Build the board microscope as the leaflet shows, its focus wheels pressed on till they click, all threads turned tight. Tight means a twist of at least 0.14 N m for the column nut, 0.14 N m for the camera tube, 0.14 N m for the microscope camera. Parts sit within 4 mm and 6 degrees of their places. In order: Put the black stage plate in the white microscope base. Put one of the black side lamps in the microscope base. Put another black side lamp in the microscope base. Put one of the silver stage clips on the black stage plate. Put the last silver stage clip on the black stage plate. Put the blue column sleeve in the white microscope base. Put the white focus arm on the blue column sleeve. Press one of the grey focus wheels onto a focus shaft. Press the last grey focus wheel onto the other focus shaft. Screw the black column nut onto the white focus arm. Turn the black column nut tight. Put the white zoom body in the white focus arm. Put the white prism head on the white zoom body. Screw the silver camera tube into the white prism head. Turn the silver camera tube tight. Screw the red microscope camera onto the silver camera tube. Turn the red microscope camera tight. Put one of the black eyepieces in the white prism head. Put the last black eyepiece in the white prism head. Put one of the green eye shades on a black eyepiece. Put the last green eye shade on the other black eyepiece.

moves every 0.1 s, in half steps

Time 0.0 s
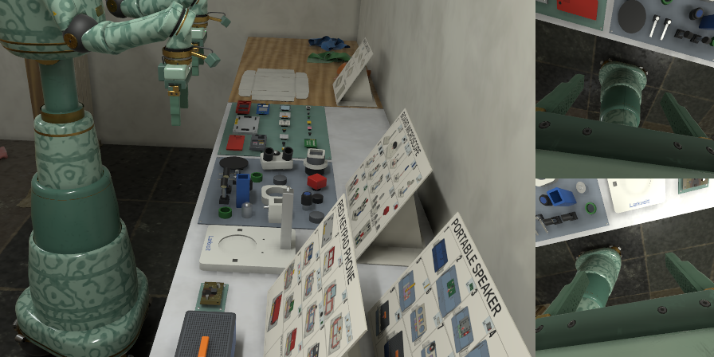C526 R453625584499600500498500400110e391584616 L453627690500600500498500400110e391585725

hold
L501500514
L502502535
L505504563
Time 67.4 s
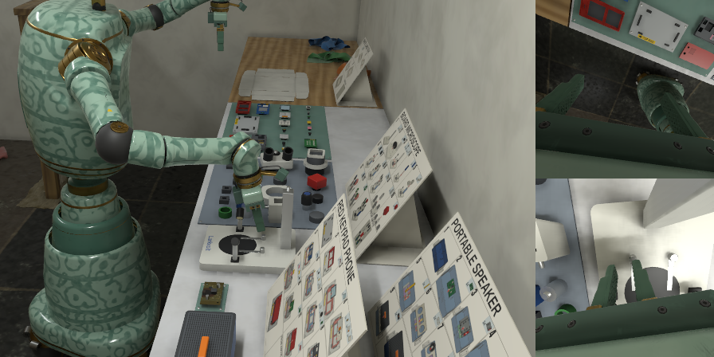C526 R503694577522597506517502402023e424628550 L462636800499600500509500400110e399613813

R480468559513438503500
R479474563516430500511
R478476568518426497500
R480476569521426494510
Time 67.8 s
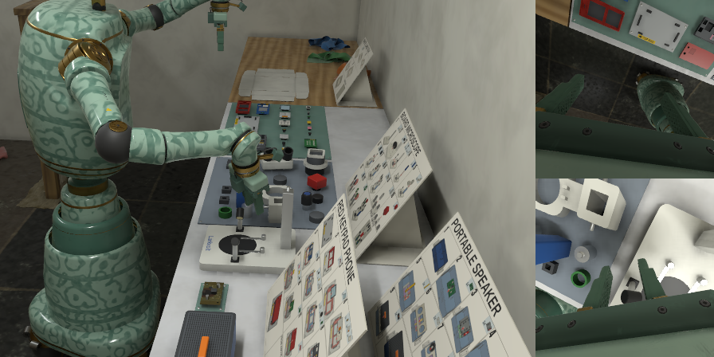C526 R499688591514595527564512424048e424628550 L462636800499600500509500400110e399613813

R480476569522426492500
R480476569524428486505
R480478569525430482500
R480478569528432479500
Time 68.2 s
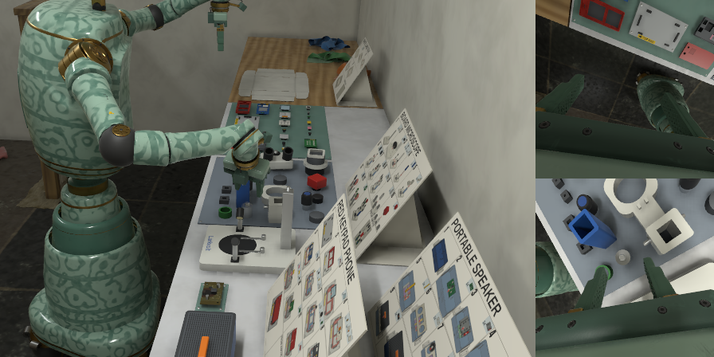C526 R495684604505589546592513464053e425630552 L462636800499600500509500400110e399613813

R478478568527436476500
R481482562523448478500
R484486554516468487500
R488490540508484494500
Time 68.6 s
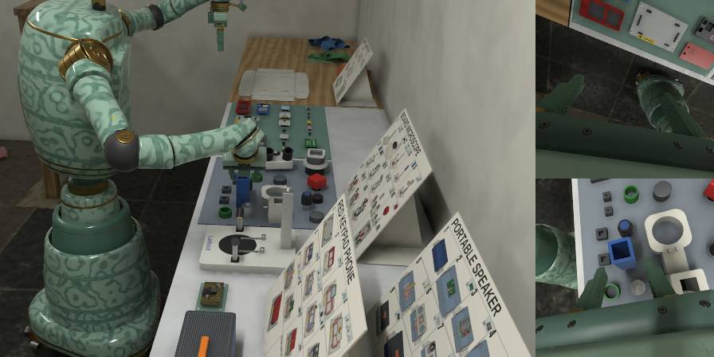C526 R491680619497579561600501504053e427635554 L462636800499600500509500400110e399613813

R495496516503494497500
hold
R500500500
hold
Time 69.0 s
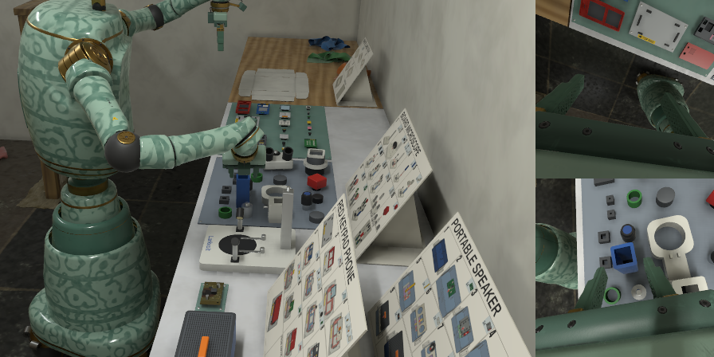C526 R491680620497579562600500505053e427635555 L462636800499600500509500400110e399613813

R499504504
R498514512
R498526522
R497536529
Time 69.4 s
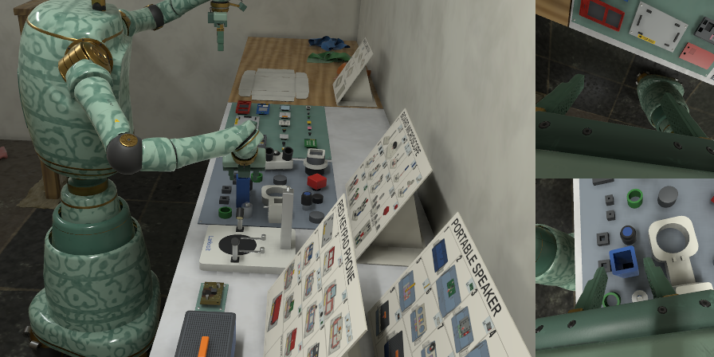C526 R490684623497579561600500505053e427637556 L462636800499600500509500400110e399613813

R497536529
R499524520
R498514512
R499508504
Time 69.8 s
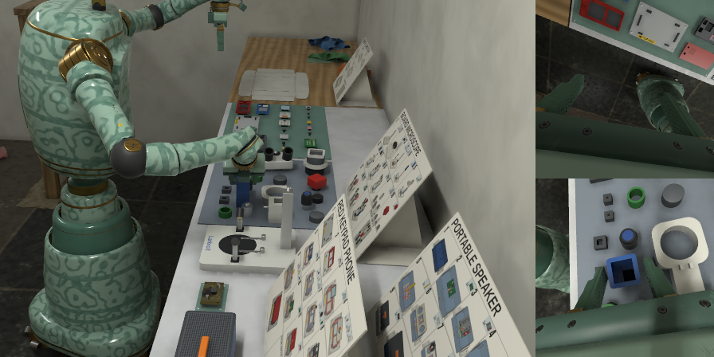C526 R490689627497579562600500505053e428641559 L462636800499600500509500400110e399613813

hold
hold
R499498502500500500460
R499498502500500500460
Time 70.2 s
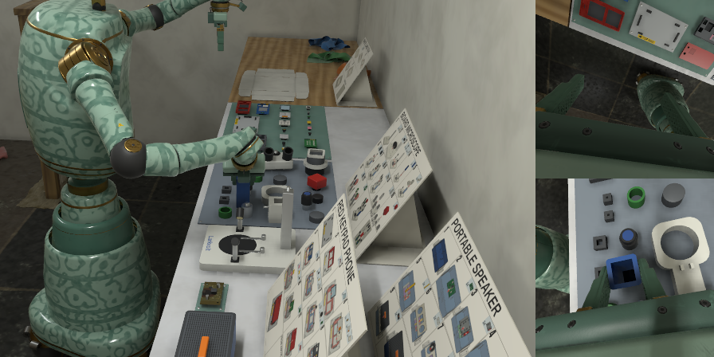C526 R490689627497579562600501505038e428641559 L462636800499600500509500400110e399613813

R500500500501500498462
hold
R498500499500500500500
hold
hold
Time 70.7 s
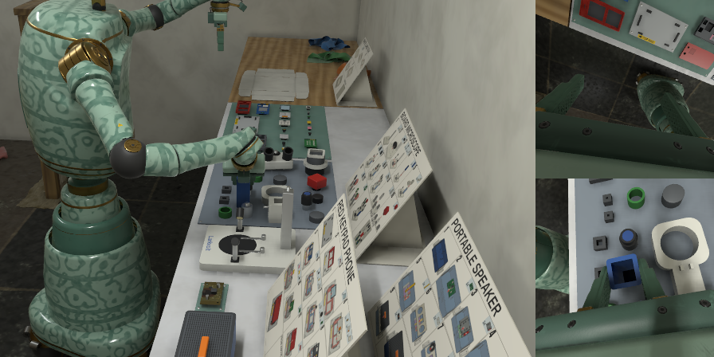C526 R490689627497578562600500505037e428641559 L462636800499600500509500400110e399613813

R501480496
R503458490499504502500
R513436474495516503500
R521424458489530504500
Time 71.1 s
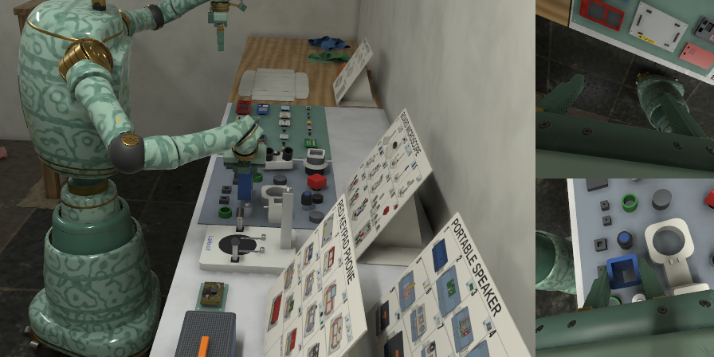C526 R492679623501581559600502496037e428637557 L462636800499600500509500400110e399613813

R526416446485544506500
R529414439485554506500
R533416434486558504500
R534418433489558504500
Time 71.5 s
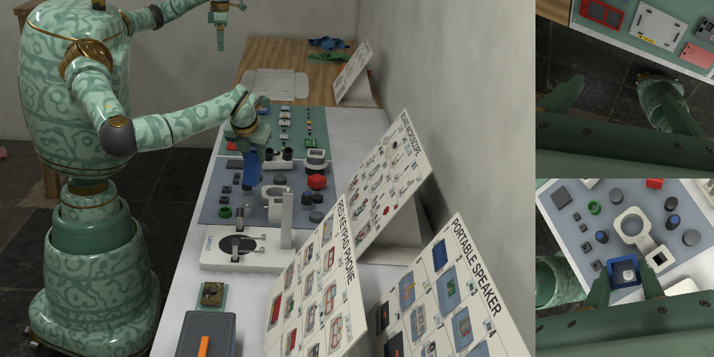C526 R498663612517586548593503462037e426625551 L462636800499600500509500400110e399613813

R536418431492560501500
R534418430493560499500
R535420428495560496500
R537422427497560495500
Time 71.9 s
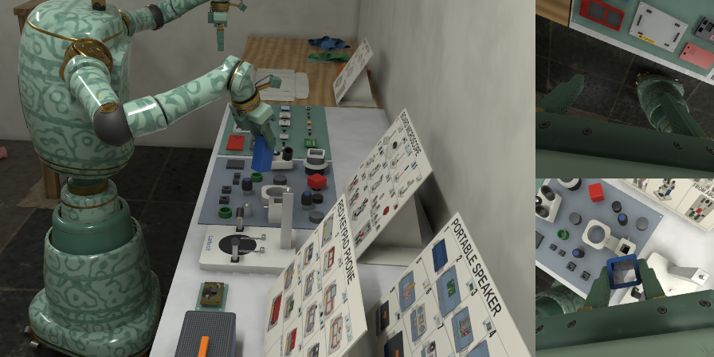C526 R507644594537588529562499422037e424616548 L462636800499600500509500400110e399613813

R536424424499560492500
R537430419502560488500
R539438418503558487500
R536452421503552487500
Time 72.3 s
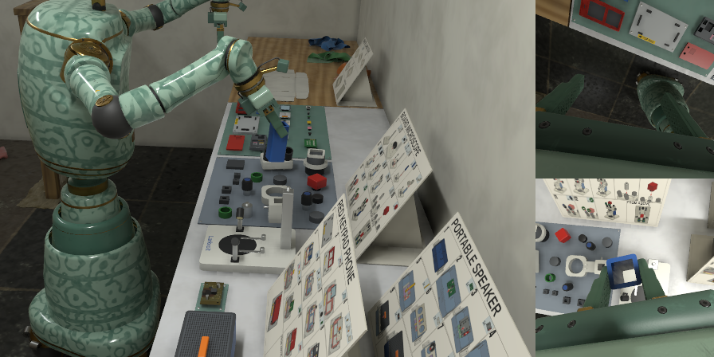C526 R515629577553584511523498403037e424612547 L462636800499600500509500400110e399613813

R533480431504542488500
R525508443504534488500
R518542458503526490500
R511568473502520491500
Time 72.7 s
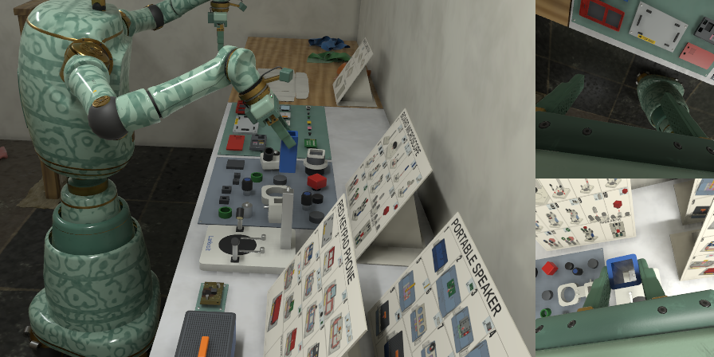C526 R520632566559580500501500400037e422612546 L462636800499600500509500400110e399613813

R506568487
R501552498501502498500
R497528503
R496510502500500500500
